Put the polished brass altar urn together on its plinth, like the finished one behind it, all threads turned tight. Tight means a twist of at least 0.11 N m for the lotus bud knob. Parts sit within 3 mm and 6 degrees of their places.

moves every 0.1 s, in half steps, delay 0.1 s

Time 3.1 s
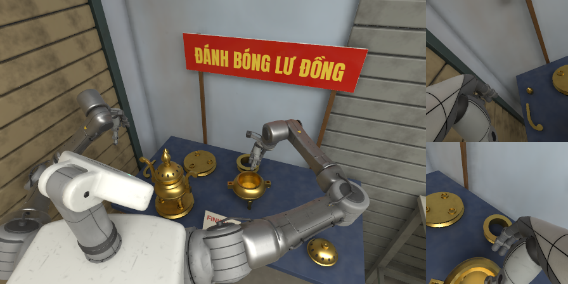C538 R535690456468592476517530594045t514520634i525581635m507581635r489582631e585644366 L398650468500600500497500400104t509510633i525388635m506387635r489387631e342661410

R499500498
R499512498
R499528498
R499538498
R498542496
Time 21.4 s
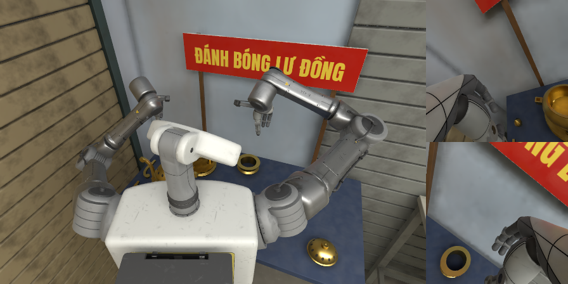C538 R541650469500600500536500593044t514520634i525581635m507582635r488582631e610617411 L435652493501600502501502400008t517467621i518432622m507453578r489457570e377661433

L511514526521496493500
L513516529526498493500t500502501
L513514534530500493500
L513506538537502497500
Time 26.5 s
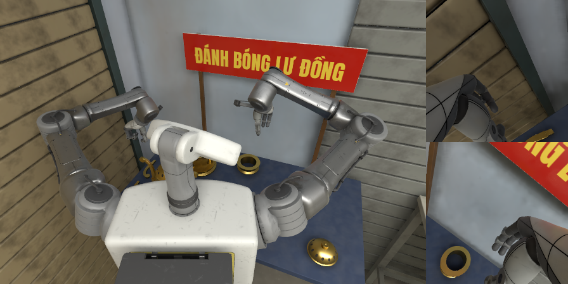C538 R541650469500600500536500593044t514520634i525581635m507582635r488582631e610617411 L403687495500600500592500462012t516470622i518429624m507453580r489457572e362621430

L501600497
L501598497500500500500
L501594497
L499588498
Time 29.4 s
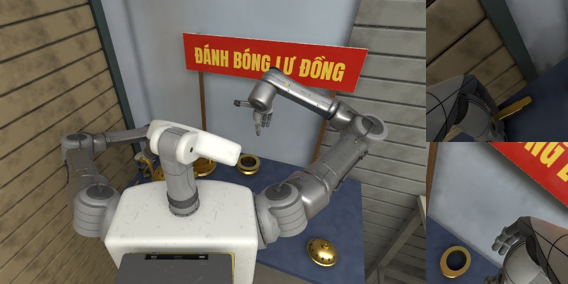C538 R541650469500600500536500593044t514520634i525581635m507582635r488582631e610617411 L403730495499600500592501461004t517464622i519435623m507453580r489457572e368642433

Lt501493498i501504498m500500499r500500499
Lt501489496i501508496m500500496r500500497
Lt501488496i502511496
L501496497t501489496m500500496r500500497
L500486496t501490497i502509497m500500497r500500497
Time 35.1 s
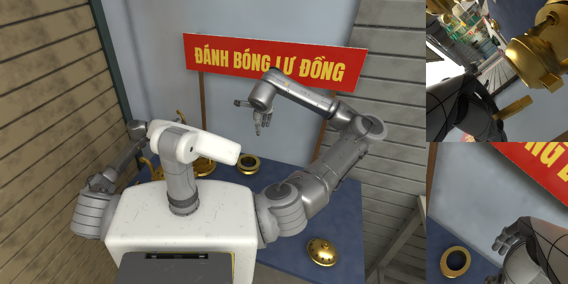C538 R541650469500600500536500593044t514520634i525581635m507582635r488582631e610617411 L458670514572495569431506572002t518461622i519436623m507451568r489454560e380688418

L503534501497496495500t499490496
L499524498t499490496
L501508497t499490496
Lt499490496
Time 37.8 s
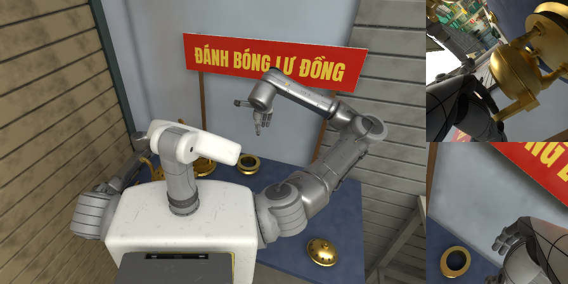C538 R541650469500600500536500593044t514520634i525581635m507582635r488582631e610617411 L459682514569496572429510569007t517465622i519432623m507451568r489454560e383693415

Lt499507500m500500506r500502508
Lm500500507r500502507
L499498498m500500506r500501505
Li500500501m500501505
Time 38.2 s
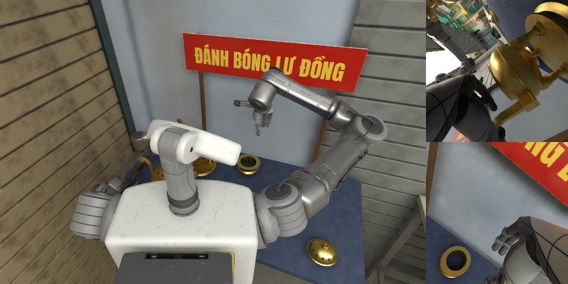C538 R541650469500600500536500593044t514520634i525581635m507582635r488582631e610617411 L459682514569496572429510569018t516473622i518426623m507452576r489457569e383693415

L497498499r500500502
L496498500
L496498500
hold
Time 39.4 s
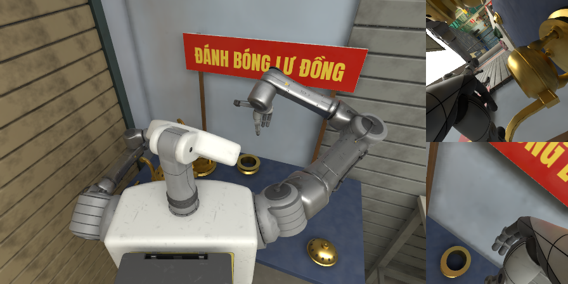C538 R541650469500600500536500593044t514520634i525581635m507582635r488582631e610617411 L452671508569496572428510569018t516473622i518425624m507453580r489457571e374690412

L495422491
L497422495
L498422496
L501422497
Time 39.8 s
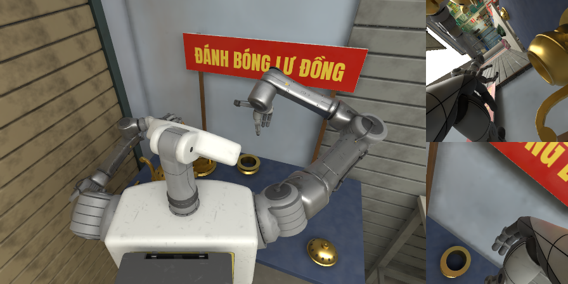C538 R541650469500600500536500593044t514520634i525581635m507582635r488582631e610617411 L451654508569496572428510569018t516473622i518425624m507453580r489457571e370683415

L499422498
L501424497
L498434496
L499450498
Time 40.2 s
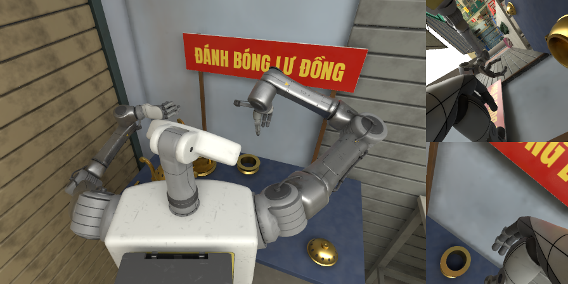C538 R541650469500600500536500593044t514520634i525581635m507582635r488582631e610617411 L451639508569496572428510569018t516473622i518425624m507453580r489457571e367675419

L499472498
hold
hold
B499500500
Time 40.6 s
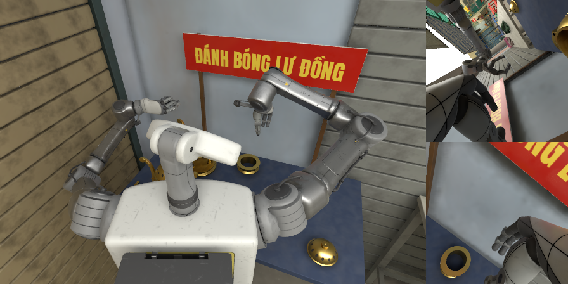C538 R541650469500600500536500593044t514520634i525581635m507582635r488582631e610617411 L451636508569496572428510569018t516473622i518425624m507453580r489457571e367673420

B492500500
B480500500
B465500500
B452500501
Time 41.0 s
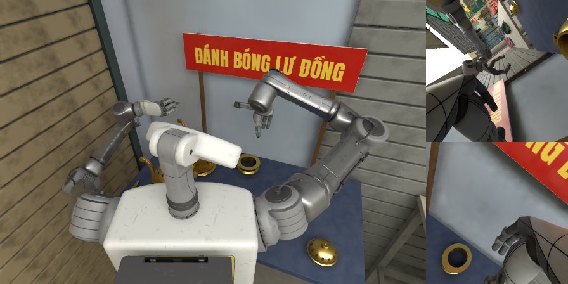C538 R541651463500600499536501593044t514520634i525581635m507582635r488582631e610617403 L451637501569496572429510569018t516473622i518426624m507453580r489457571e366674412

L500492487 B443500501
B439500501
B439500500
B443500500
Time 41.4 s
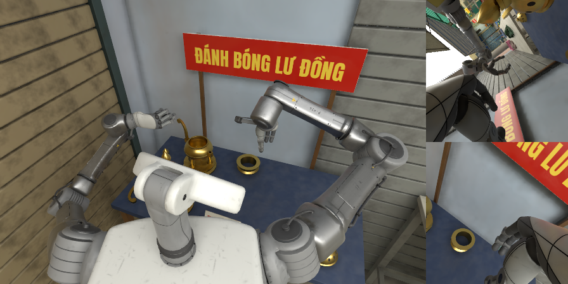C538 R540650436500600500536500593044t514520634i525581635m507582635r488582631e609617379 L450635474569496572428510569018t516473622i518426624m507453580r489457571e366674387

B451500501
B462500501
B476500500
hold
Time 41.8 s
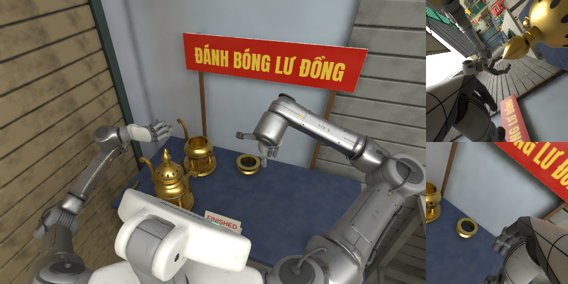C538 R539650419500600500536500593044t514520634i525581635m507582635r488582631e609617362 L449635457569496572428510569018t516473622i518425624m507453580r489457571e366674370

hold
B500500500
L498496496
L496480488501498497500
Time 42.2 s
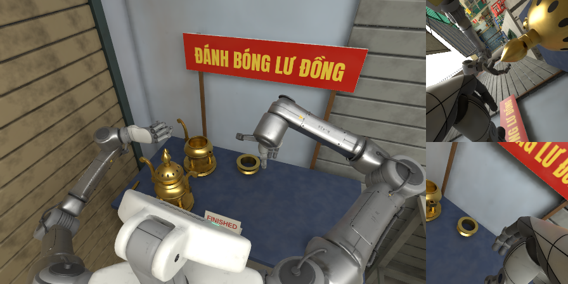C538 R540651421500600500536500593044t514520634i525581635m507582635r488582631e609617362 L449637459569496572428510569018t516473622i518426624m507453580r489457571e366674370

L495464491500496491500e497492504
L493454504496494484500e496486505
L487440514493492479500e494482505
L481424516492490475500e490476507
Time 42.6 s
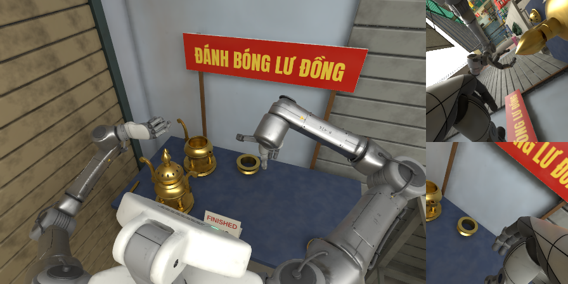C538 R540650420500600500536500593044t514520634i525581635m507582635r488582631e609617361 L447627459565491575427519566018t516473622i518426624m507453580r489457571e364671370

L476410515487488471500e485470506
L470402516482486466500e484466504
L463404519476484463500e481464503
L457408527471482461500e481462503
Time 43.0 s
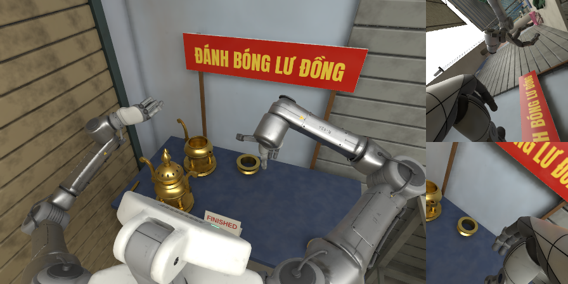C538 R540650419500600500536500593044t514520634i525581635m507582635r488582631e609617361 L441607464555488582429544554018t516473622i518426624m507453580r489457571e359663371

L457420534462482461500e479454502
L456434536454480463500e477452499
L458456536446480465500e476450497
L461480534439480469500
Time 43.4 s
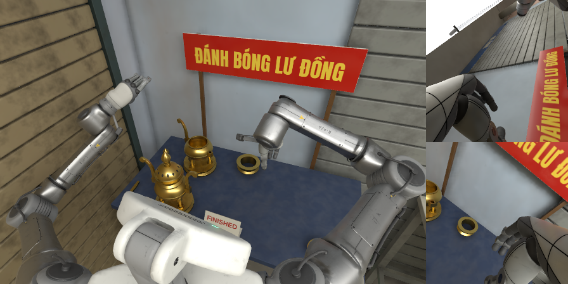C538 R539650420500600500536500593044t514520634i525581635m507582635r488582631e609617361 L431595473543504590439575525018t516473622i518426624m507453580r489457571e353652370

L466510531432482477500e475446491
L466540526425480482500e477446490
L463566519421478491500e482452491
L447586519422476502500e488460495
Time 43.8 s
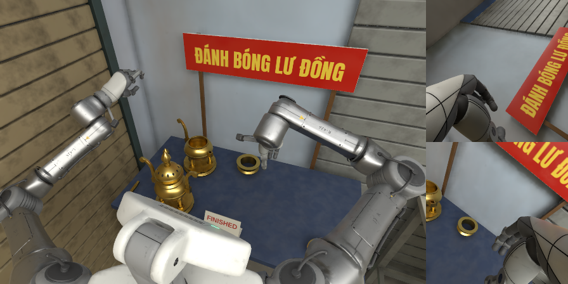C538 R540650420500600500536500593044t514520634i525581635m507582635r488582631e609617361 L423604479533545583450583474018t516473622i518426624m507453580r489457571e348641367

L437600508423480513500e496470502
L435616491424490524500e499478503
L443636464429508537500e501490502
L451656440439528547500e495494496
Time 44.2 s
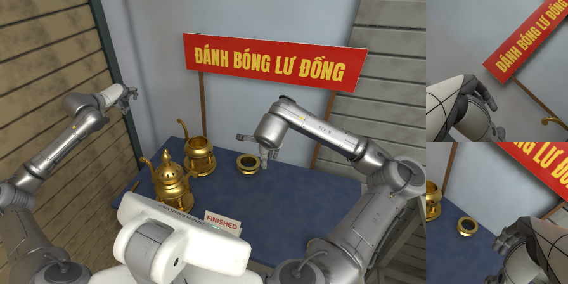C538 R539650420500600500536500593044t514520634i525581635m507582635r488582631e609617361 L410630477517585549442549435018t516473622i518426624m507453580r489457571e347637366

L456662424451544548500e490496489
L458654418461554543500e488500486
L460636419468556534500e491502487
L463620420473556525500e492502488
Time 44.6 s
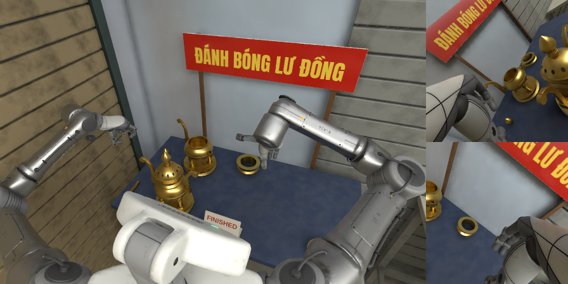C538 R539650420500600500536500593044t514520634i525581635m507582635r488582631e609616361 L400663459500598519412509453018t516473622i518426624m507453580r489457571e343637362

L467600420477552516500e491504487
L471584423480550510500e491506487
L476566431484544504500e494498492
L480552440487538500500e497504495
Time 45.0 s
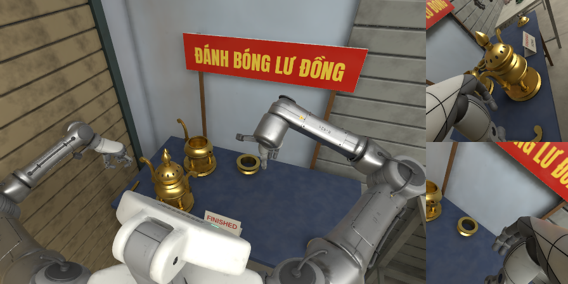C538 R539650420500600500536500593044t514520634i525581635m507582635r488582631e609617361 L394682443497600506401497487018t516473622i518426624m507453580r489457571e340637358

L485538449489532497500e499504498
L490530458491526496500e501502502
L491522471494518497500e502502504
L495510482497510499500
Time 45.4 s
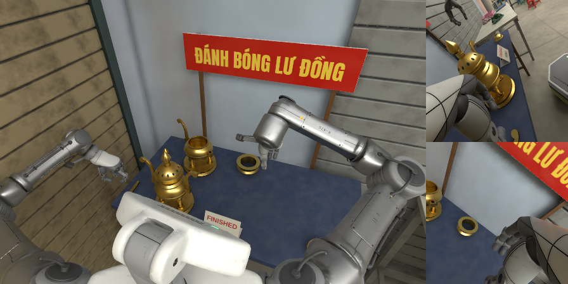C538 R539650420500600500536500593044t514520634i525581635m507582635r488582631e609617361 L391689434500600501400500507018t516473622i518426624m507453580r489457571e339637356

L497504490
L500500496
hold
hold
L505516513497500499500t500499500i500501500
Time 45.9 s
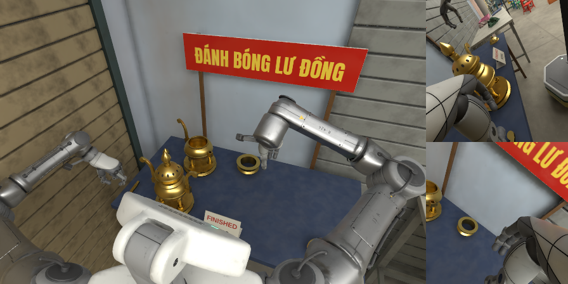C538 R539650420500600500536500593044t514520634i525581635m507582635r488582631e609617361 L391690433500600500400500509018t516473622i518426624m507453580r489457571e339637356

L509534529496502500500
L517552545496502500500t500496499i500504498r500500499
L522562556t500499500i500502500r500499500
L518572556t500498500i500502500
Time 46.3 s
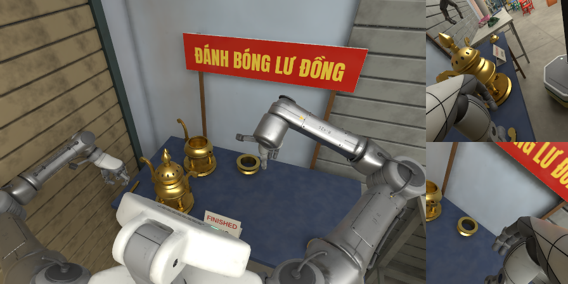C538 R539650420500600500536500593044t514520634i525581635m507582635r488582631e609617361 L393698440501600497400501510014t516471622i518428623m507453580r489457571e347644365

L508576550t500495499i501505499m500500499r500500499
L498578539503498501500t500499500i500501500m500500501r500501500
L489576531505498502500t500496499i500505499m500500499r500500499e544532529
L486562521t500501501i500498501m500500501r500500501
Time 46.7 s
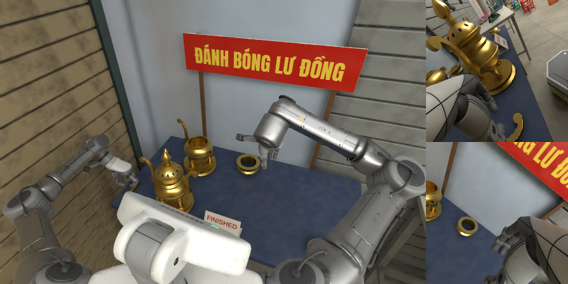C538 R539650420500600500536500593044t514520634i525581635m507582635r488582631e609617361 L394715450501600497400501509010t517468622i518430623m507453580r489457571e357652373

L489540513
L494520505503500501500
Lt500501500
hold
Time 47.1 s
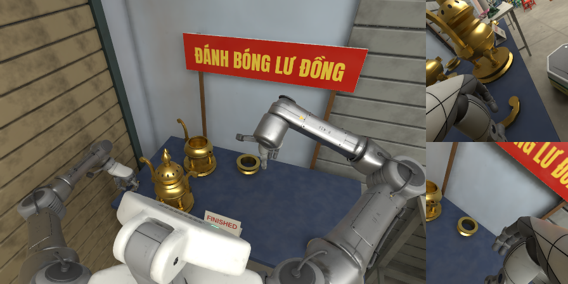C538 R539650420500600500536500593044t514520634i525581635m507582635r488582631e609617361 L392723453500600499400501509011t516469622i518429624m507453580r489457571e361655375

hold
L499512498503498501500
L500528500
L502534499
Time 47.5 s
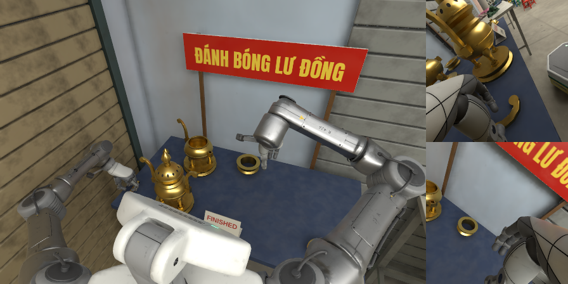C538 R540650420500600500536500593044t514520634i525581635m507582635r488582631e609617361 L391725454500600500400500508012t516469622i518429624m507453580r489457571e361656375

L502528499t500498500i499502500
L501518497t501495500i500505500
L501506497
Lt501495500i501505500
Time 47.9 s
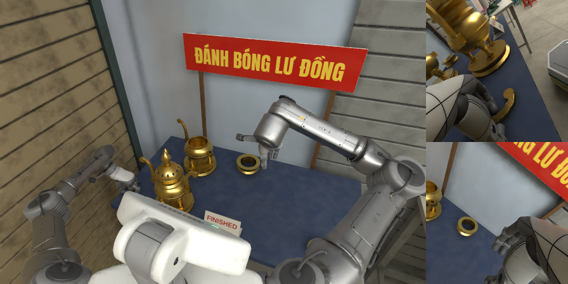C538 R540650420500600500536500593044t514520634i525581635m507582635r488582631e609617361 L392730454500600500400500508008t517466622i518431623m507453580r489457572e363658375

Lt501495500i501505500
Lt500501500
L498502496t500499500i500500501
Lt500495498i500503498m500500499r500500499
Lt501490497i501507497m500500497r500500497
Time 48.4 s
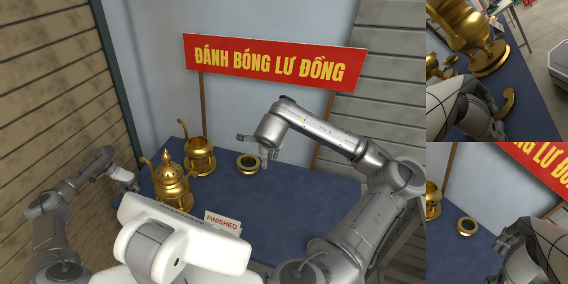C538 R540650420500600500536500593044t514520634i525581635m507582635r488582631e609617361 L392730454500600500400500508004t517464622i519435623m507453580r489457571e363658375

Lt501488496i501510496m500500496
Lt501489496r500500497
L500492496t501490496i502510496m500500497r500500497
L500484496t501490497m500500497r500500497
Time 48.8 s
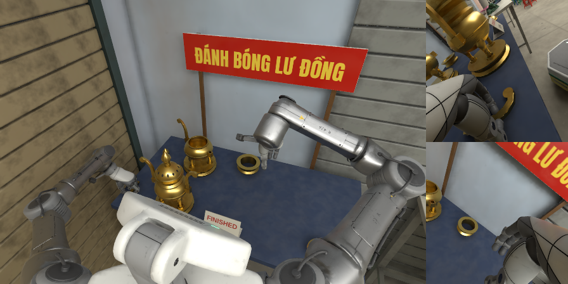C538 R540650420500600500536500593044t514520634i525581635m507582635r488582631e609617361 L392730454500600500400500508000t518461622i519436623m507453576r489456568e362658375

L501470497t501490497m500500497r500500497
L499460498t500490497m500500497r500499497
L501456497t500490496m500500497r500499497
L501460497t500490496m500500497r500499497
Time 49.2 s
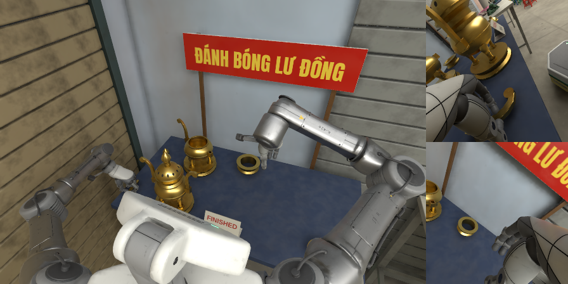C538 R539650420500600500536500593044t514520634i525581635m507582635r488582631e609617361 L391724454500600500400500508000t518461622i519436623m507453572r489456564e360656374

L501474497t500490496m500500497r500499497
Lt500490497m500499498
Lt500490497m500499498r500499499
Lt500490497m500499499r500499499
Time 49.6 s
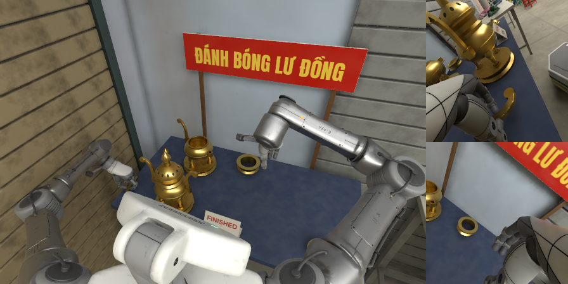C538 R539650420500600500536500593044t514520634i525581635m507582635r488582631e609617361 L392720454500600500400500508001t518461622i519436623m507453569r489455561e359654374

Lt500490496m500499499
Lt500490496
Lt500490496
Lt500491497i501511495
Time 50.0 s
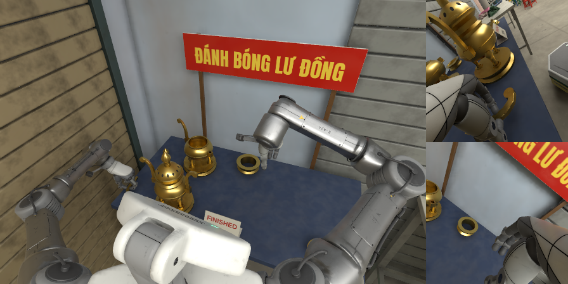C538 R539650420500600500536500593044t514520634i525581635m507582635r488582631e609617361 L392720454500600500400500508001t518461622i519436623m507452568r489454560e359654374

L503496496t500491497
Lt501490497
Lt500490496
L500498496t500490496
Rt500499500i500502500m500499500 Lt500490496
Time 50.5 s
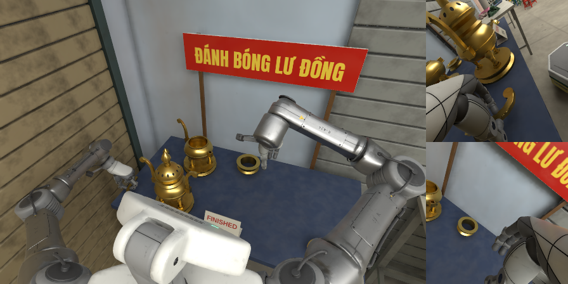C538 R539650420500600500536500593044t514520634i525581635m507582635r488582631e609617361 L392720454500600500400500508001t518461622i519436623m507452568r489454560e359654374

Rt499493501i498510502m499490496r500494498 Lt500490497
Rt497482501i495518502m498473478r499479486 Lt500490497
Rt496474499i493526499m499467456r500462462 Lt500490497
Rt497477498i494520497m501477456r501469452 Lt500490496
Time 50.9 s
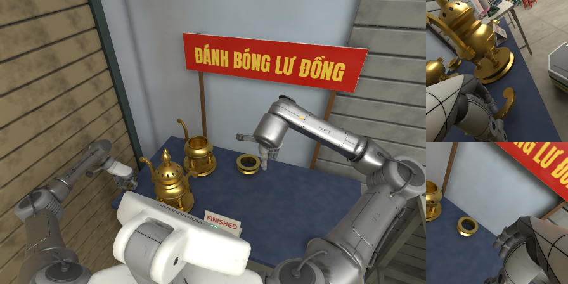C538 R539650420500600500536500593053t512509635i522595638m505561622r488566623e609617361 L392721453500600500400500508001t518461622i519436623m507452568r489454560e359654374

Rt498486498i496513497m501492473r501486460 Lt500490496
Rt499494499m501498490r501499478 Lt500490496
Rm501500494r501501490 Lt500490497
Rm500501495 Lt500490497
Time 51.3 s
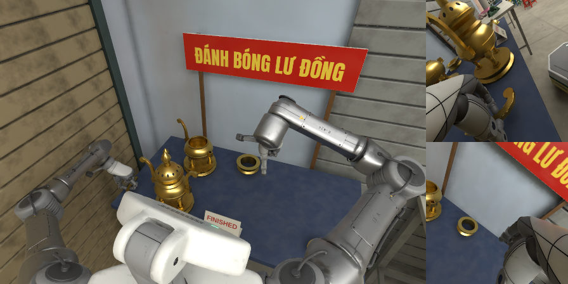C538 R539650420500600500536500593073t509490633i517613634m507546585r489544575e609617361 L392721453500600500400500508001t518461622i519436623m507452568r489454560e359654374

R488494490503496501500t501504501i500496501 L503486489497498499500t500490497
R465488480505490502500t501508501i500493502r500500499 L509468473492492497500t500490496e482484491
R437480470509484504500t502510501i500490501 L514448452484486495500t500490496e467476481
R417472462512478505500t502511500i500490500 L518432439477482494500t500490496e462470475
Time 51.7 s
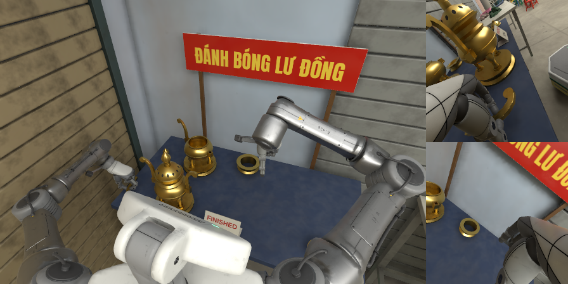C538 R535649418499600503532498595065t510496634i517608636m506547580r490544572e607616364 L393717450501600496400501504001t518461622i519436623m507452568r489454560e354651371

R406464459513474504500t502509500i500490500 L521426433472480494500t500490497e463470472
R404462458515472503500t502509500i500491500e459464535 L528424432471480492500t500490497e466468473
R405460459515470503500t502509500i500490500e456456532 L532422432469480492500t500490497
R406458459516470505500t502510500i500490500 L537422431469480492500t500490496
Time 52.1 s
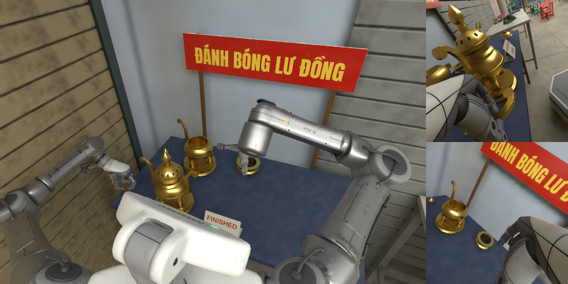C538 R515641410495599513513488598047t512508634i517594636m506547580r490544572e598609371 L398702436507597478401505490001t518461622i519436623m507452568r489454560e345644364

R406458459515470503500t502509500i500490500 L543424435469478492500t500490496
R405460459515470503500t502509500i500490500 L546426438467478492500t500490496
R404464462517470502500t501508500i499489500 L550428440467480492500t500490497
R404470462517470502500t501507500i499489500 L555430442467480492500t500490497
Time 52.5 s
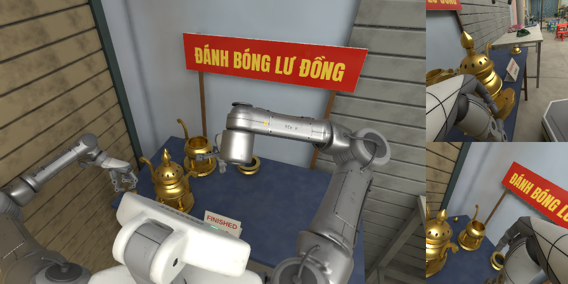C538 R494633402490597522492477597029t513519634i517582636m506547580r490544572e584603380 L407686421516589458404505474001t518461622i519436623m507452568r489454560e340638358

R403476460516468501500t501507500i500492500 L559432445467480492500t500490497e490470489
R400482460518468500500t501509500i500494500 L562432445467480492500t500490496
R402490459518470500500t500502500i501494499 L567434447467480492500t500490496
R405500459515474499500t501513496i502482495m500500498r500500498 L572436451468480494500t500490496
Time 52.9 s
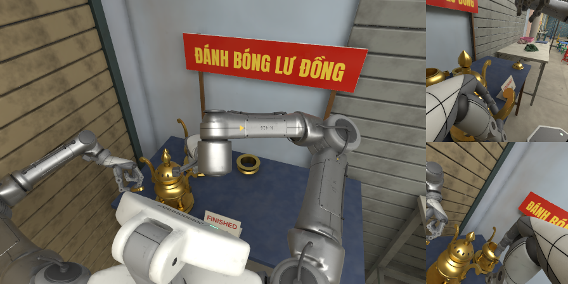C538 R472628395484594532471465589015t515528634i516572636m506547580r490544572e566598387 L420672409527577442409501459001t518461622i519436623m507452568r489454560e338632355

R419506465512478498500t500501500i500498500m501500500r499500500 L574436455468480494500t499490497i502511495
R439508473511482499500i500501500e444508518 L577436458467480497500t499490497
R464506483507488501500t500508498i501495498m500500499r500500499 L578436459467482497500t499490497
Rt500499501i499503501m499500500r501500500 L578438464468482499500t499490496
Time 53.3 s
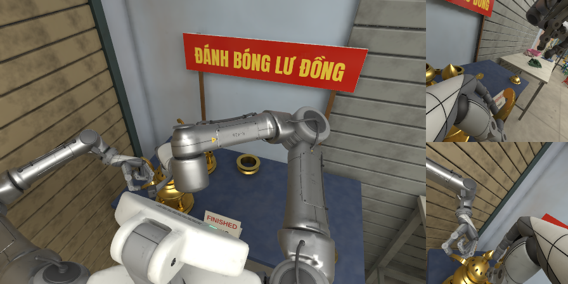C538 R456630389481591537457458580009t515531634i517566635m507547580r489544571e553598391 L436659400538561430415493448001t518461622i519436623m507452568r489454560e339627357

R501498497t500501500i499502501 L566446470473484500500t499490496
Rt499496502i498508502m500500501r500500501 L549456477479490499500t499490496e512480514
L528470485487494500500t499490497
Ri500503500 L512484494t499490497
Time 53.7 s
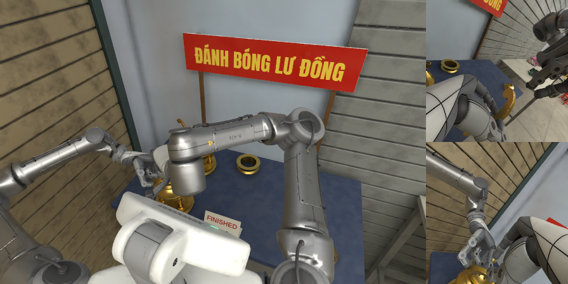C538 R455630388480591537456458579008t516533634i517567635m507547580r489544571e553599390 L448649394544547424420483443001t518461622i519436623m507452568r489454560e341623359

Ri500501500 L504494498499498498500t499490497
Lt499490496
Lt499490496
L503496496t499490496
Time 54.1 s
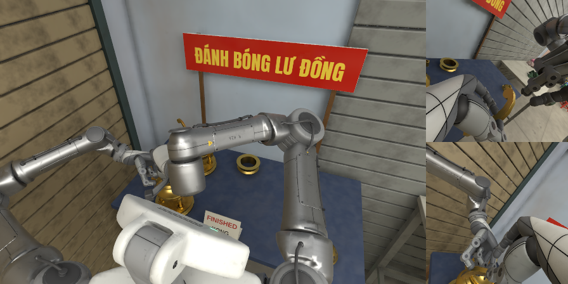C538 R455630388480591537456458579009t516532635i517569635m507547580r489544571e553599390 L448648394545546424421482442001t518461622i519436623m507452568r489454560e340623359

Lt499490497
R507498496 Lt499490497
Lt499490497
Lt499490496
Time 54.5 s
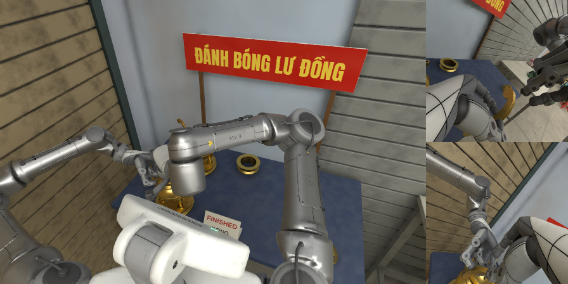C538 R455630388480591537457458579009t516532635i517569635m507547580r489544571e553599390 L448648394545546424421482442001t518461622i519436623m507452568r489454560e340623359

Lt499490496
Lt499490496
R502502499 Lt499490497
R500512500502498504500 Lt499490497
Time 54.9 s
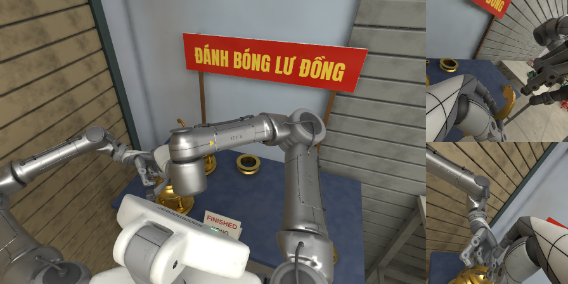C538 R455630388480591537457458579009t516532635i517569635m507547580r489544571e553599390 L448648394545546424421482442001t518461622i519436623m507452568r489454560e340623359

R499526503505496509500 Lt499490497
R497532506 Lt499490496
R495534512t501503499 Lt499490496
R492532511501500502500t501506499i500496500 Lt499490496
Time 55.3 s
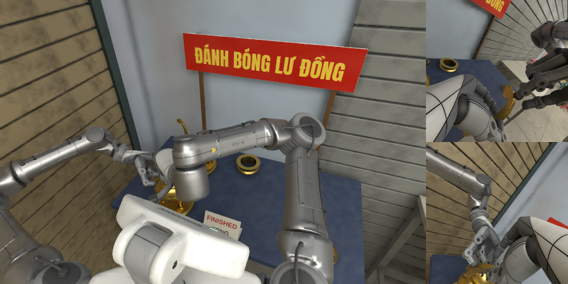C538 R454635390476589539457454578009t516532635i517569635m507547580r489544571e554604392 L449648394545546424421482442001t518461622i519436623m507452568r489454560e340623359

R494528510t501506500 Lt499490497
R497518504i500496500 Lt499490497
Rt500503500i500496500 Lt499490497
Rt501504500i501496500 Lt499490496
